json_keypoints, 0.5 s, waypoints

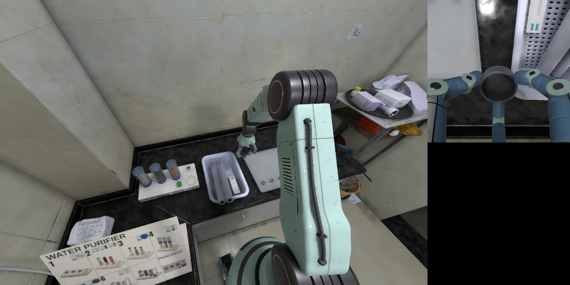R 502 -119 169, 0 0 -100, 50 86 0, 47, tips 0 -32 146, 27 16 146, -27 16 146. Base. Head -16 48. Camera 46 189 827, 65 -18 -74, -27 -96 0
{"arm": {"points": [502.1, -119.3, 289.0, 485.1, -148.5, 169.1, 519.0, -90.5, 168.9], "thumb": [0.0, -31.9, 146.0], "index": [27.2, 15.6, 146.0], "middle": [-27.3, 15.6, 146.1]}, "base": [0.0, 0.0, 0.000], "head": [-0.274, 0.832]}

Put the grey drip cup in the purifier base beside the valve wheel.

{"arm": {"points": [487.0, 70.2, 293.7, 473.2, 48.3, 173.7, 499.4, 93.2, 173.8], "thumb": [0.0, -24.4, 143.6], "index": [17.2, 10.1, 142.7], "middle": [-17.1, 9.5, 142.9]}, "base": [0.0, -0.1, 0.000]}
